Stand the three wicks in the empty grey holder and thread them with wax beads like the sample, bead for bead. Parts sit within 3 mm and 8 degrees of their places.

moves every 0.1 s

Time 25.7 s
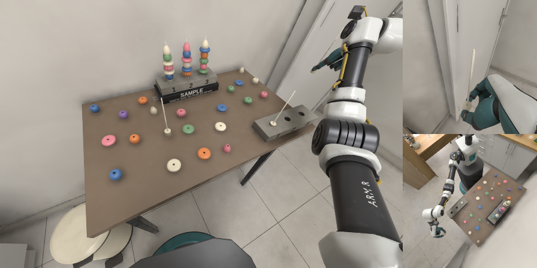C552 R624568395466586539576500566007t515531624i516562625m507545563r490542556l478542551e584563297 E486537

B484529501
B479540501
B475548501
B472554501
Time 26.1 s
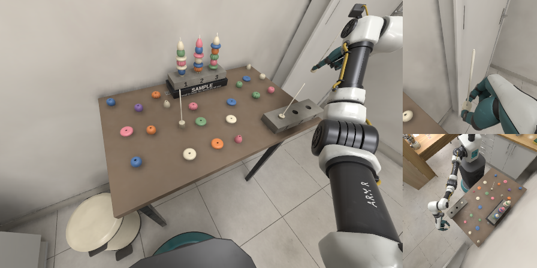C552 R623567395467586539575500566007t515531624i516562625m507545563r490542556l478542551e584564297 E486537

B471555501
Rt502511497r500501499 B470556501
B472551501
R500499498 B476546501
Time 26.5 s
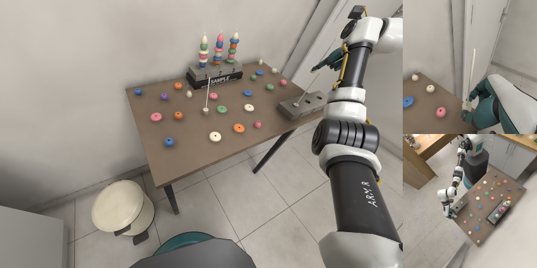C552 R624567396467586539576500566007t515531624i516562625m507545563r490542556l478542551e583564296 E486537

B481537501
B485527501
B491515500
hold
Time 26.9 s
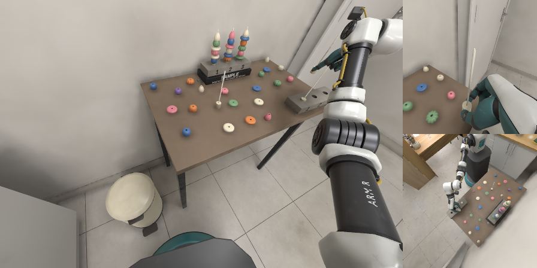C552 R624567396467586539576500565007t516531624i516562625m507545563r490543556l478542551e586563299 E486537

hold
hold
hold
hold
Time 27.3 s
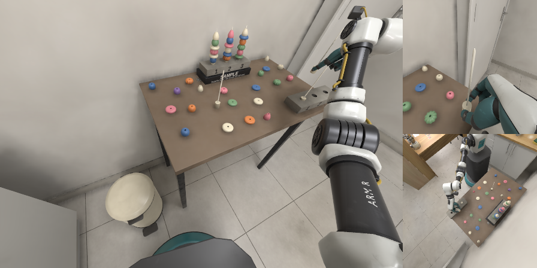C552 R624568396466586539576500566007t516531624i516562625m507545563r490543556l478542551e584563298 E486537

hold
R499498498
hold
hold
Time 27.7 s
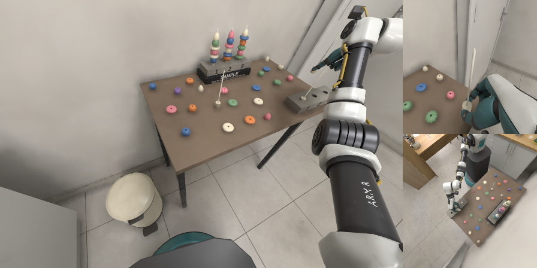C552 R624567395467586539576500566007t516531624i516562625m507545563r490543556l478542551e585564298 E486537

hold
R507501494500501500500
R516505490500502500500
R528511486500503500500
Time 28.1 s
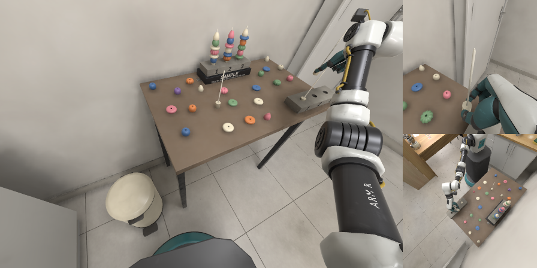C552 R628569394467586539577500564007t516531624i516562625m507545563r490543556l478542551e586564297 E486537

R535514483500504500500
R540517480500505500500
R541516479500505500500
R537514480500505500500
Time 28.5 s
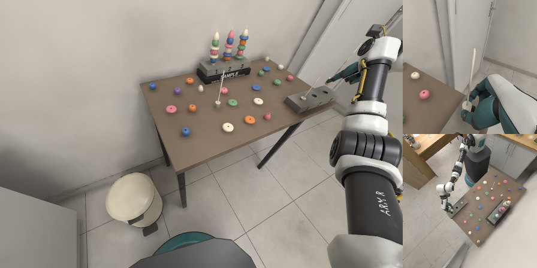C552 R644576387469586541580500559007t516531624i516562625m507545563r490543556l478542551e594566291 E486537

R532512483501504500500
R523509487501503499500
R516507489500502499500
R507503493
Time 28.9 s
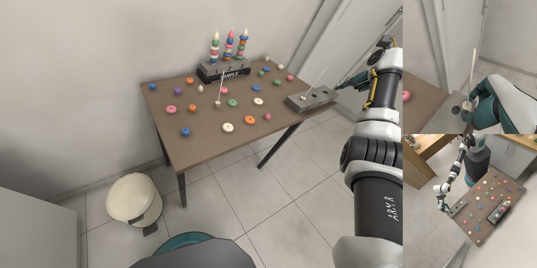C552 R653581382471586542583500556007t516531624i516562625m507545563r490543556l478542551e598566287 E486537

R503501495500501500500
hold
hold
hold
R494499503
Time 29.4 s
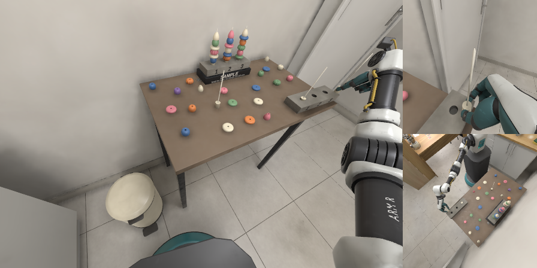C552 R654581382472586543583500556007t516531624i516562625m507545563r490543556l478542551e599566287 E486537

R489500508
R486502512
R486502511
R490505507
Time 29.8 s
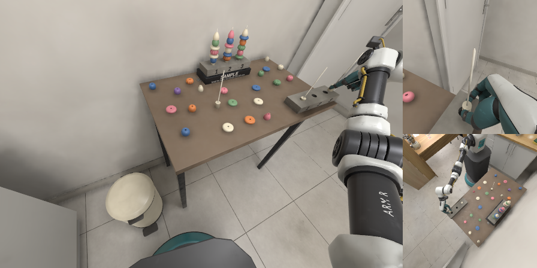C552 R649583387471586542583500556007t516531624i516562625m507545563r490543556l478542551e595565291 E486537

R494507503
R497508500
R498507499
R498506498
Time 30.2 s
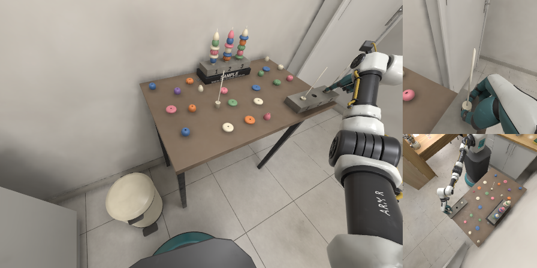C552 R649586388472586543583500556007t516531624i516562625m507545563r490543556l478542551e594566291 E486537

R498505497
R498504497
hold
R498500497
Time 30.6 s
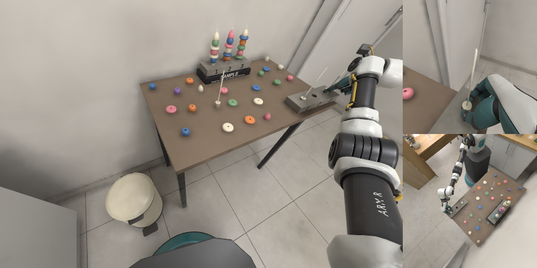C552 R648588388471586543583500556007t516531624i516562625m507545563r490543556l478542551e594567291 E486537

hold
R499498497
hold
hold
Rt500506498i500494498
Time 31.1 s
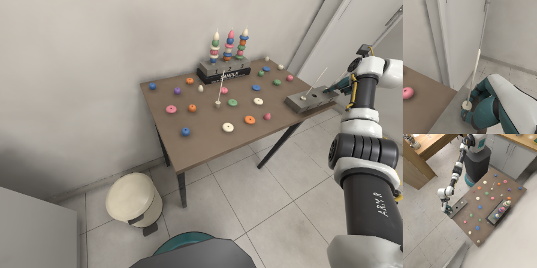C552 R649589388471586543583500556007t516531624i516562625m507545563r490543556l478542551e594567290 E486537

Rt499500500i500499500
Rt500498500i500502500
Rt500496500i500504500
Rt500496500i500504500
